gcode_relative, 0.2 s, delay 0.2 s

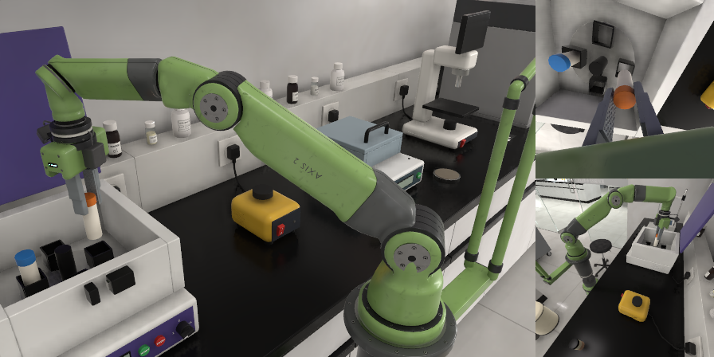R 480 270 229, 0 0 -100, 49 -87 0, 28. Camera -243 508 654, 65 -60 -47, -68 -73 0

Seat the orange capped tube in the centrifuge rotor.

G91 G1 X-0.4 Y-0.1 Z-11.8 A0.0 B0.0 C0.2 S22.5
